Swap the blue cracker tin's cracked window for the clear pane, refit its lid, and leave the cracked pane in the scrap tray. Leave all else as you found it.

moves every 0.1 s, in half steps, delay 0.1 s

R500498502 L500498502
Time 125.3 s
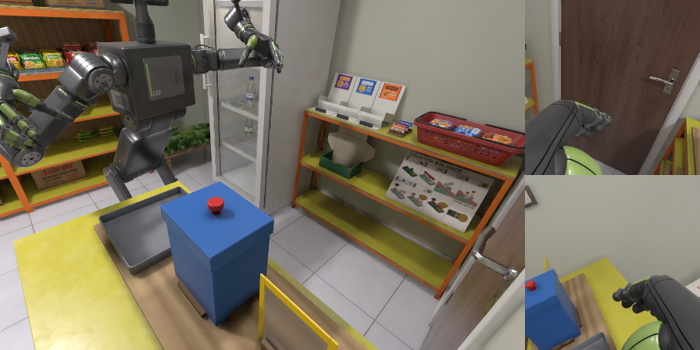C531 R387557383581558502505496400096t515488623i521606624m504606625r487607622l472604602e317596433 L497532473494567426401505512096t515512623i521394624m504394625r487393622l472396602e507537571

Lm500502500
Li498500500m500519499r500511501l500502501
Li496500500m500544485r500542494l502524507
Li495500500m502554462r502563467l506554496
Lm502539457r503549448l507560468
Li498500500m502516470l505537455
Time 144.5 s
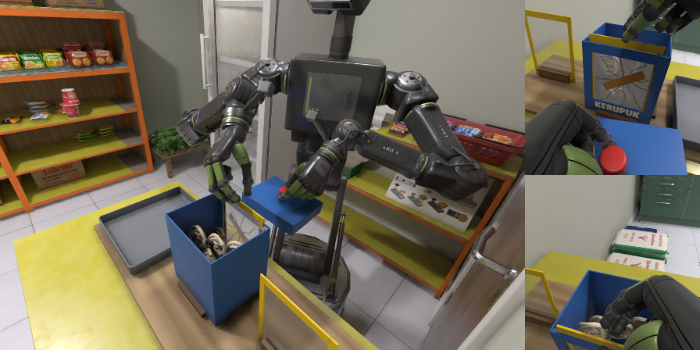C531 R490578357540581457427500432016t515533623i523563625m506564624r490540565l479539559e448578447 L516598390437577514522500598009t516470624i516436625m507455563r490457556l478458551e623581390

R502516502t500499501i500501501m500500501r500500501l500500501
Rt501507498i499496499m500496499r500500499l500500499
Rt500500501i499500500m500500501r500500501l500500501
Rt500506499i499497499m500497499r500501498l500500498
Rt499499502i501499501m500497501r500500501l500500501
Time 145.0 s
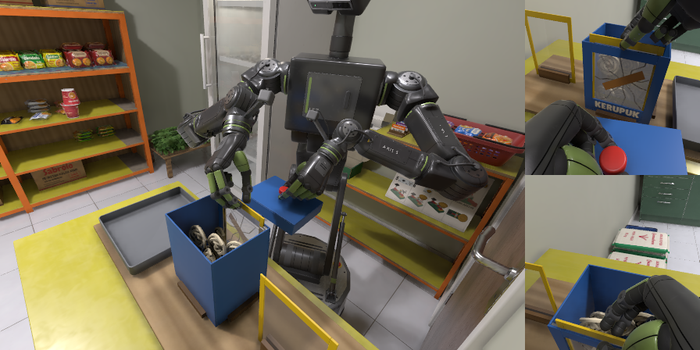C531 R490581357540581457427500432011t516535623i523561624m506562625r490540565l478539559e448580448 L516598391437577514522500598009t516470624i516436625m507455563r490457556l478458551e623581390

Rt499501501m500496501
Rt500501501i501498501m500497501
Rt500504500i500496500m500495500
Rt500504500i500495500m500494500
Rt500504500i500495500m500499499
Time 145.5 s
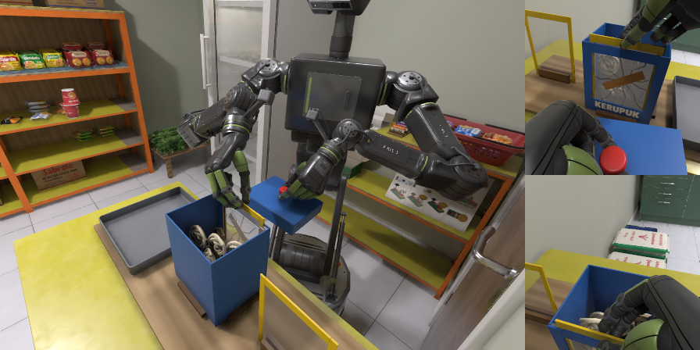C531 R490581357540581457427500432004t515539624i524557625m506557626r490540566l478539560e448580448 L516598391437577514522500598009t516470624i516436625m507455563r490457556l478458551e623581390

Rt500504500i500495500
Rt500502499i499498499m500496498
Rt501509496i498495497m500491497r500500498l501500498
Rt502515493i497491496m499489496r500500497
Rt502518492i498490496m499489495l501500497
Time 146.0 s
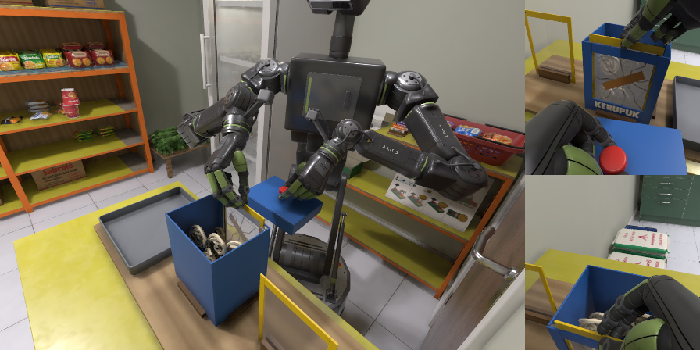C531 R490581357540581457427500432000t515542624i523554625m506555625r490540564l479539558e448580448 L516598391437577514522500598009t516470624i516436625m507455563r490457556l478458551e623581390

Rr500500497 Lt502484495i501514496
R503496504t502517493r500500497l501500497
R503484504r500500497
R502468502i498492497r500500497l500500498
R502442502r500500497l500500498
R503420504
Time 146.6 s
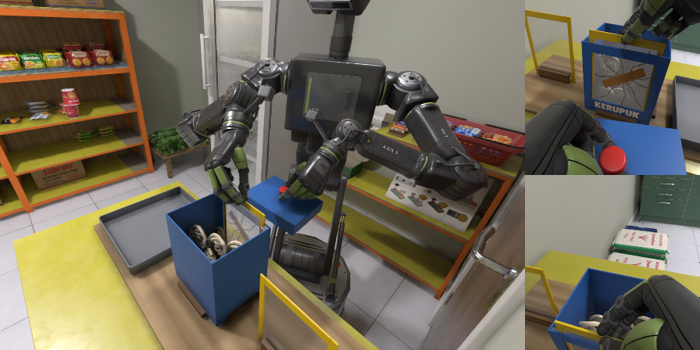C531 R490578357540581457427500432000t515542624i524554625m506554625r491540560l479539554e448579447 L516598391437577514522500598009t516470624i515435625m507455563r490457556l478458551e623581390

R502402502r499501498l500501498e509452460
R502394502e510442457
R500394500e496422470
R495396497r500502499l500501499
R486398488
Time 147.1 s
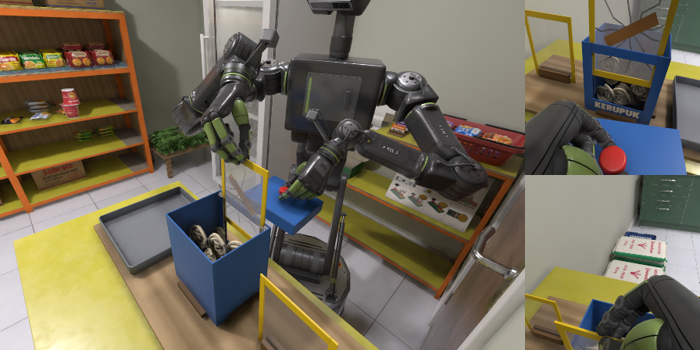C531 R490553356540581457427500432000t515542624i524553625m506554625r490540557l479540552e449563438 L516598391437577514522500598009t516470624i515435625m507455563r490457556l478458551e623581390

R478404482
R469412477
R462428483
R450452503
R438474526
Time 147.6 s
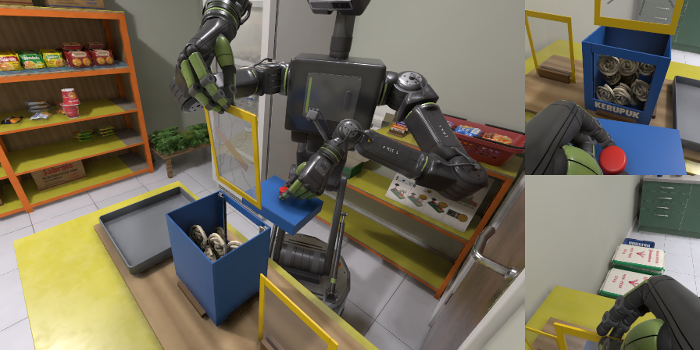C531 R483529351540581457427501432000t515542624i524554625m506554625r490542556l478541551e451545432 L516598391437577514522500598009t516470624i515435625m507455563r490457556l478458551e623581390

R425490547498500502500e461510540
R416498561496500503500e455522553 Le500500500
R417508566495500505500
R421512570492500510500
R425520569490500512500
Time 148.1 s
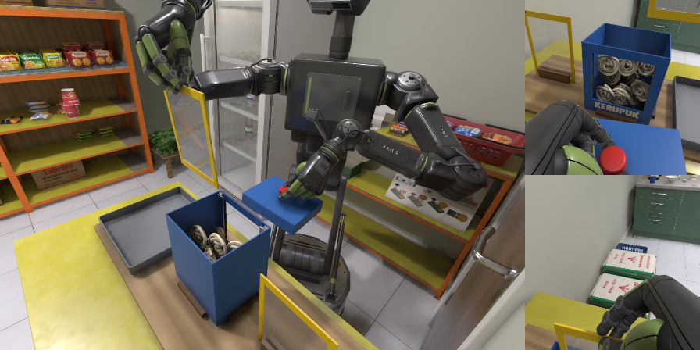C531 R461526363539581455427497432000t515542624i524554625m506554625r490542556l478541551e440548446 L516598391437577514522500598009t516470624i515435625m507455563r490457556l478458551e623581390

R430526570488500512500
R436546563488500514500e468550602
R445564553486500515500e478554610
R460576536486500515500
R474578523488500514500m499492496r500501499l500501500
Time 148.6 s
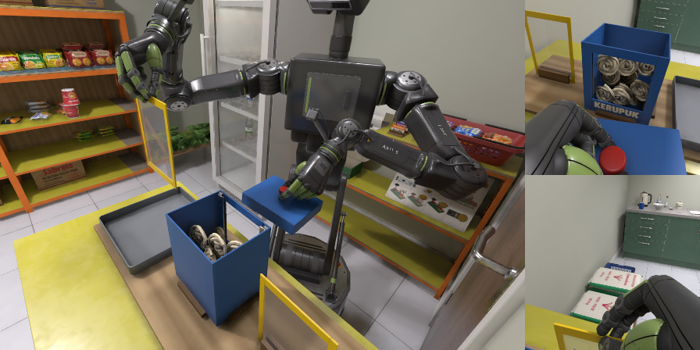C531 R441538380528579446428480433000t515542624i524554625m506554625r490542556l478541551e429560474 L516598391437577514522500598009t516470624i515435625m507455563r490457556l478458551e623581390

R482580514488500514500
R486580511488500512500e504504585
R489580508490500510500e507506570
R489578508490500512500e512518551
R489576508490500512500i498492497
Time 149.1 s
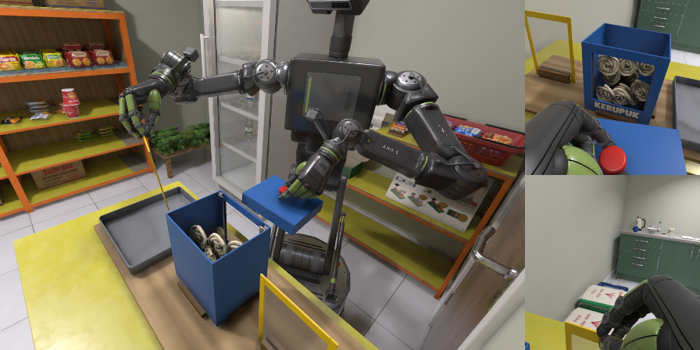C531 R435560384518575437431464437000t516544623i524552625m505553625r490543556l478542551e429563500 L516598391437577514522500598009t516470624i515435625m507455563r490457556l478458551e624581390

R491564508491500508500
R495540507495500505500
R499518504
hold
R502500502 Lt501484495
